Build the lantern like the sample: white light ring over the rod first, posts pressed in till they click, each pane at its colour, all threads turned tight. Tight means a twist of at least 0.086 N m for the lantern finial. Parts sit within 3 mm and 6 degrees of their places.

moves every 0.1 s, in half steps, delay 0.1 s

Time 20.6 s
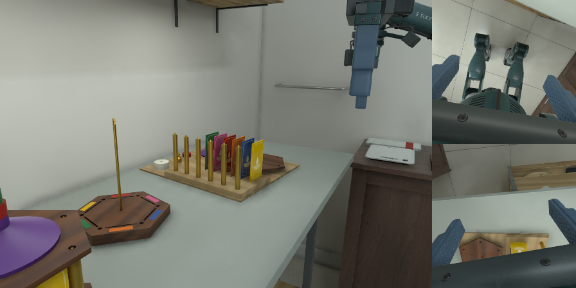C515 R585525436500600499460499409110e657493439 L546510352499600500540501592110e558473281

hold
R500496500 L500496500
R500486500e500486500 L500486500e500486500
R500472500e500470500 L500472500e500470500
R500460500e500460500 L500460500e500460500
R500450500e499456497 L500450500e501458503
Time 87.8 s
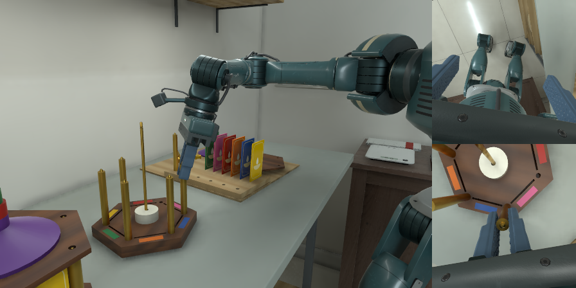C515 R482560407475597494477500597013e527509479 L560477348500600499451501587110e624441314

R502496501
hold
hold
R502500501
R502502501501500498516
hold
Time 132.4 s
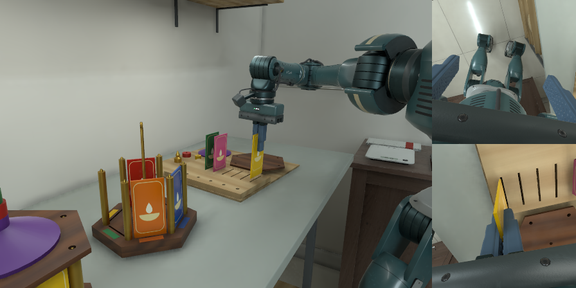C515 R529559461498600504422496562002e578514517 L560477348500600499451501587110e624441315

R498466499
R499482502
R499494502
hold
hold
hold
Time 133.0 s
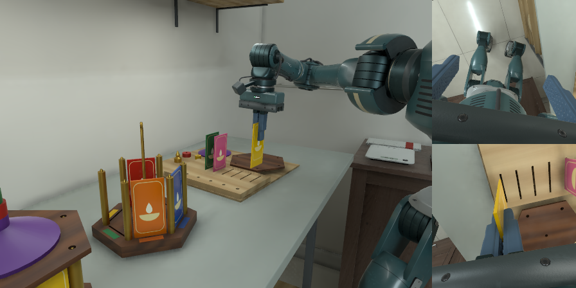C515 R529553461498600504422496562002e576514516 L560477348500600499451501587110e624441315

hold
B504502500
B515508498
B528516497
R498500495503500499500 B537520496
B536520497
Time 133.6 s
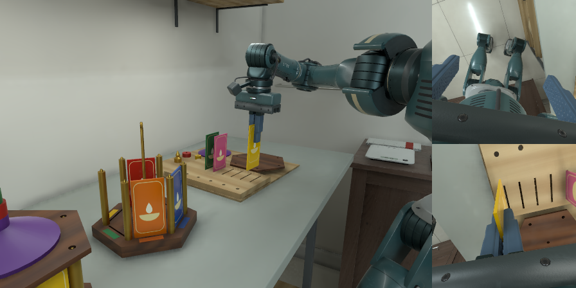C515 R524553454498600504422496562002e573514511 L555476341500600499452501588110e620441309

B527515497
B513507499
hold
hold
hold
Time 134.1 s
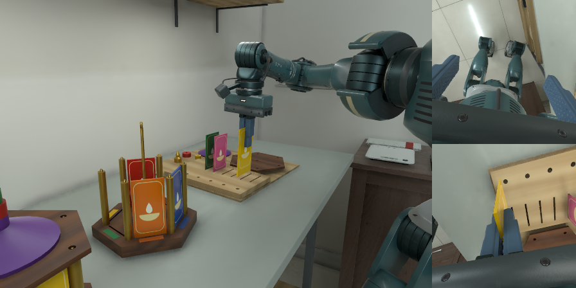C515 R519553445498600505422496563002e566513500 L549476332500600499452501588110e612441297

hold
hold
hold
R480502499500498500500
R457504497500494500500
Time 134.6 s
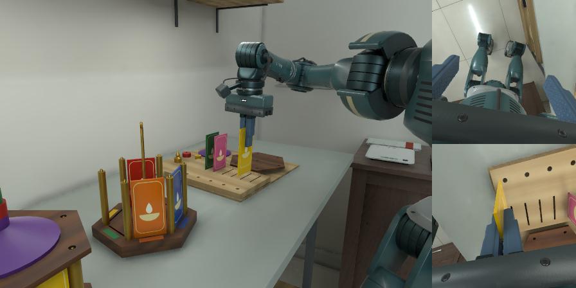C515 R519553445498600504422496563002e567513500 L549476332500600499452501588110e612441298

R431504496500492500500
R414506494500490500500
R403508494500488500500
R399508494500486500500
R399506494500486500500
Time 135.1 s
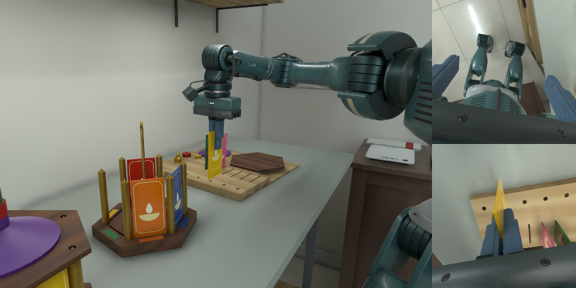C515 R497555444499600504417497555002e552510495 L549477332500600499452501588110e612441298

R399506494499488502500
R399506494499488502500
R397506493499488502500
R398506491500486500500e438488444
R400506487500486500500e435484436
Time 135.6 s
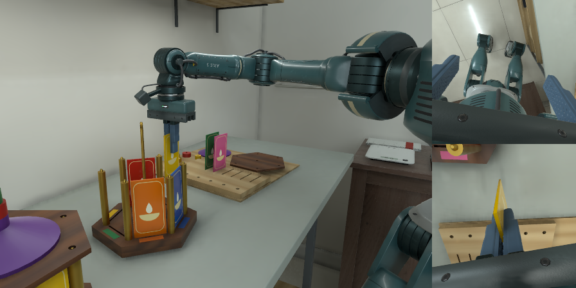C515 R470557442500600502411499545002e534508484 L549477332500600499452501588110e612441298

R402504473499486502500e433488426
R410506457499486502500
R423506439500486500500
R436506425500486500500
R448504413499486502500
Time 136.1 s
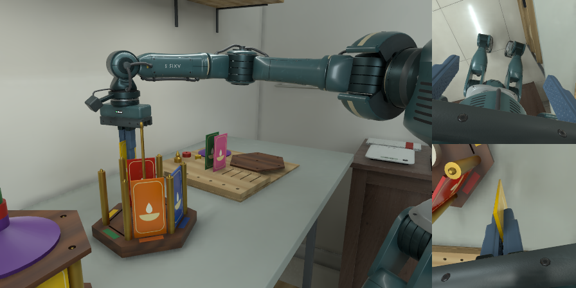C515 R447559430501600501406501533002e517505463 L549476332500600499452501588110e612441298

R459504409499488502500
R474504410499488502500
R492504419500490500500
R513502444500494500500
R529500472
